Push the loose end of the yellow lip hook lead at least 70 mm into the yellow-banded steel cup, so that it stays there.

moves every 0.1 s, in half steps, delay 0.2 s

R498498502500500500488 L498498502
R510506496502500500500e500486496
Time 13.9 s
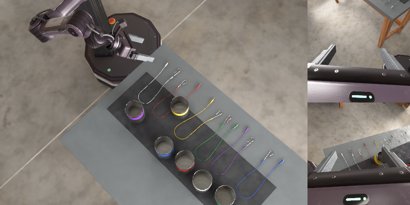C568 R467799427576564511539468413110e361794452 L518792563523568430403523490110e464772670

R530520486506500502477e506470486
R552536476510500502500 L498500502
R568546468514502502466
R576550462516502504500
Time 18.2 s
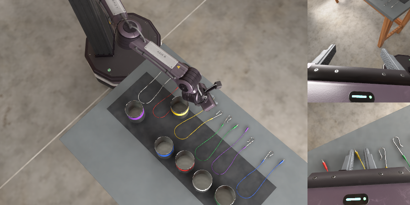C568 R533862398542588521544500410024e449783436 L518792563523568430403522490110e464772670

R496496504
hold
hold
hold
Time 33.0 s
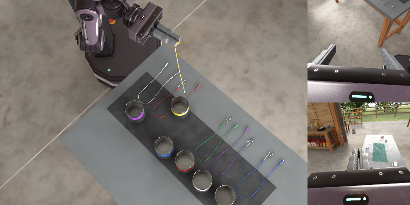C568 R499716385585513448448500415005e416775427 L518792563523568430403522490110e464772670

hold
hold
hold
hold
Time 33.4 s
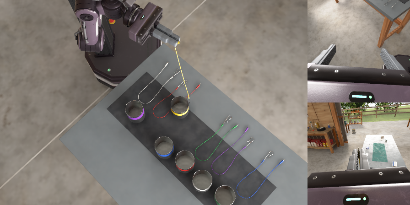C568 R499716385585513448448500415005e416775427 L518792563523568430403522490110e464772670

hold
hold
hold
hold
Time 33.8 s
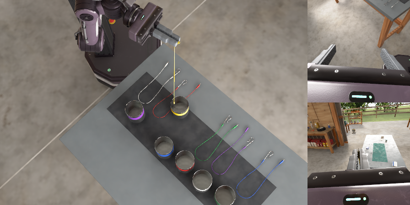C568 R499716385585513448448500415005e416775427 L518792563523568430403522490110e464772670

hold
hold
hold
hold
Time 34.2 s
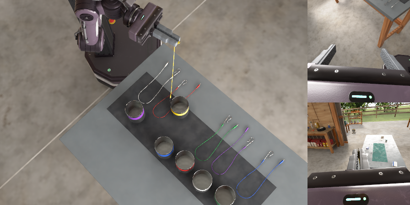C568 R499716385585513448448500415005e416775427 L518792563523568430403522490110e464772670

hold
hold
hold
hold
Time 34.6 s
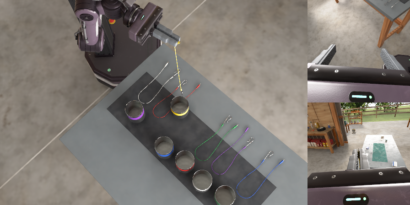C568 R499716385585513448448500415005e416775427 L518792563523568430403522490110e464772670

hold
hold
hold
hold
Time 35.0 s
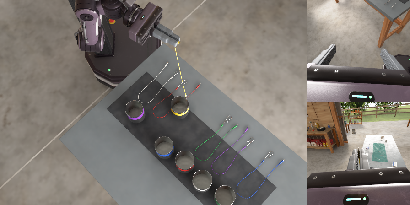C568 R499716385585513448448500415005e416775427 L518792563523568430403522490110e464772670

hold
hold
hold
hold
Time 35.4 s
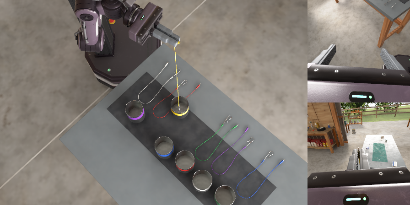C568 R499716385585513448448500415005e416775427 L518792563523568430403522490110e464772670

hold
hold
hold
hold
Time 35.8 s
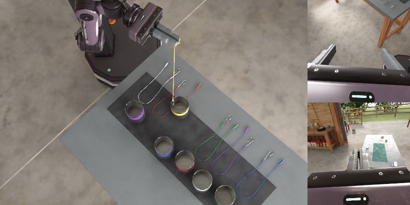C568 R499716385585513448448500415005e416775427 L518792563523568430403522490110e464772670

hold
hold
hold
hold
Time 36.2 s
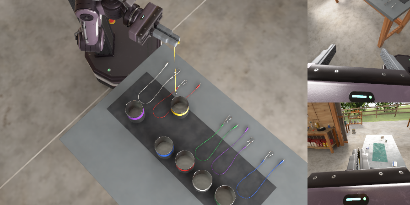C568 R499716385585513448448500415005e416775427 L518792563523568430403522490110e464772670

hold
hold
hold
hold
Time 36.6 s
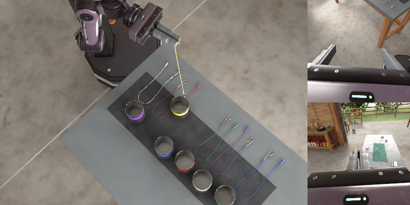C568 R499716385585513448448500415005e416775427 L518792563523568430403522490110e464772670

hold
hold
hold
hold
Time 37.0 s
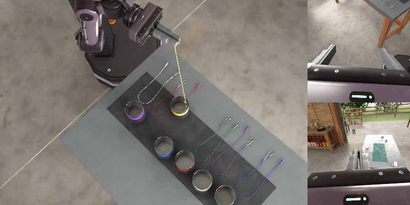C568 R499716385585513448448500415005e416775427 L518792563523568430403522490110e464772670

hold
hold
hold
hold
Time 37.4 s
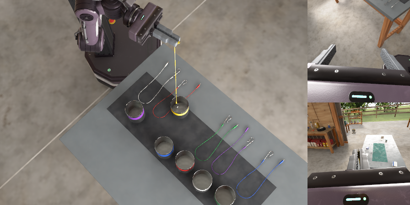C568 R499716385585513448448500415005e416775427 L518792563523568430403522490110e464772670

hold
hold
hold
hold
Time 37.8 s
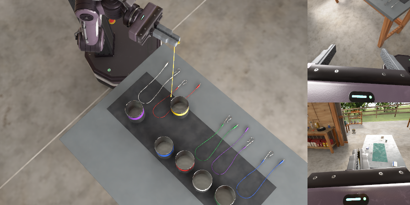C568 R499716385585513448448500415005e416775427 L518792563523568430403522490110e464772670

hold
hold
hold
hold
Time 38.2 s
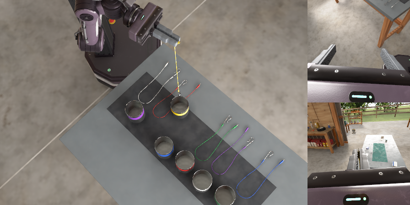C568 R499716385585513448448500415005e416775427 L518792563523568430403522490110e464772670

hold
hold
hold
hold
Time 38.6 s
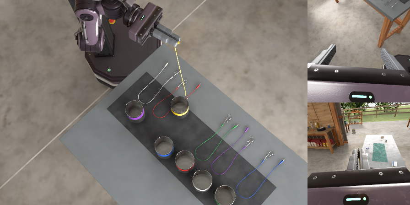C568 R499716385585513448448500415005e416775427 L518792563523568430403522490110e464772670

hold
hold
hold
hold
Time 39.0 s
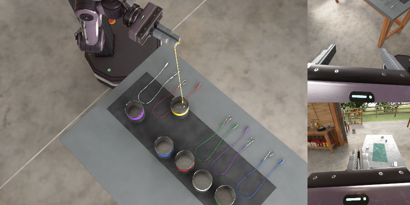C568 R499716385585513448448500415005e416775427 L518792563523568430403522490110e464772670

hold
hold
hold
hold
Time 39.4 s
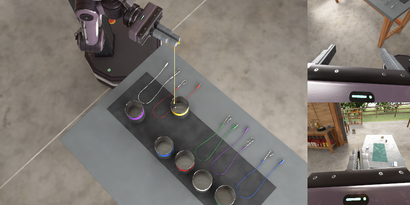C568 R499716385585513448448500415005e416775427 L518792563523568430403522490110e464772670

hold
hold
hold
hold
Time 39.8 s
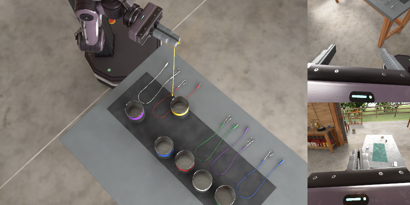C568 R499716385585513448448500415005e416775427 L518792563523568430403522490110e464772670

hold
hold
hold
hold
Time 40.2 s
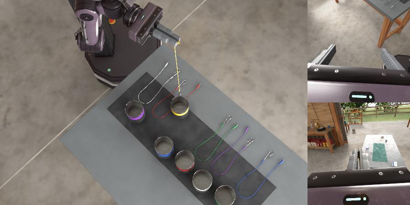C568 R499716385585513448448500415005e416775427 L518792563523568430403522490110e464772670

hold
hold
hold
hold
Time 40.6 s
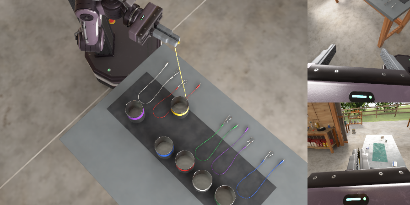C568 R499716385585513448448500415005e416775427 L518792563523568430403522490110e464772670

hold
hold
hold
hold
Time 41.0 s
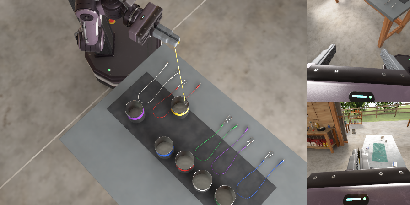C568 R499716385585513448448500415005e416775427 L518792563523568430403522490110e464772670

hold
hold
hold
hold
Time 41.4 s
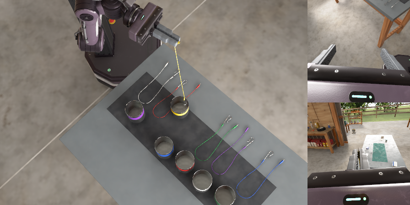C568 R499716385585513448448500415005e416775427 L518792563523568430403522490110e464772670

hold
hold
hold
hold
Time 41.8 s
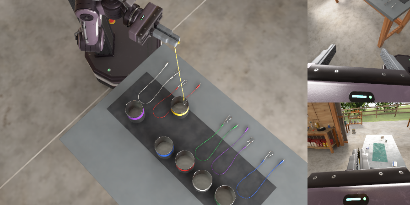C568 R499716385585513448448500415005e416775427 L518792563523568430403522490110e464772670

hold
hold
hold
hold
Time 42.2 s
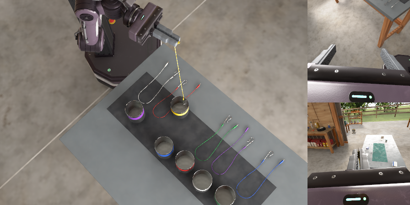C568 R499716385585513448448500415005e416775427 L518792563523568430403522490110e464772670

hold
hold
hold
hold
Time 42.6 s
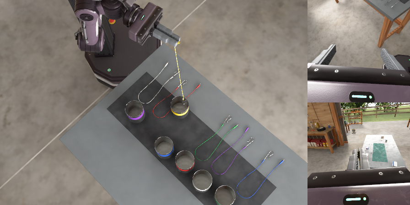C568 R499716385585513448448500415005e416775427 L518792563523568430403522490110e464772670

hold
hold
hold
hold
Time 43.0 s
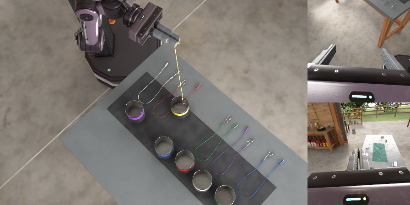C568 R499716385585513448448500415005e416775427 L518792563523568430403522490110e464772670

hold
hold
hold
hold
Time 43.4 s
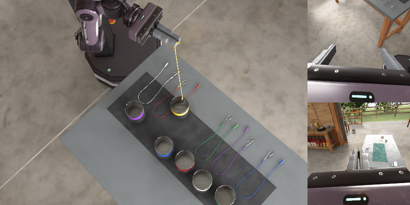C568 R499716385585513448448500415005e416775427 L518792563523568430403522490110e464772670

hold
hold
hold
hold
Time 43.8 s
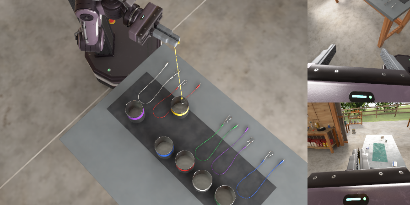C568 R499716385585513448448500415005e416775427 L518792563523568430403522490110e464772670

hold
hold
hold
hold
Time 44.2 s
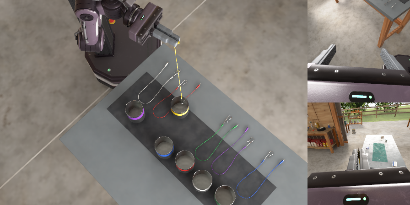C568 R499716385585513448448500415005e416775427 L518792563523568430403522490110e464772670

hold
hold
hold
hold
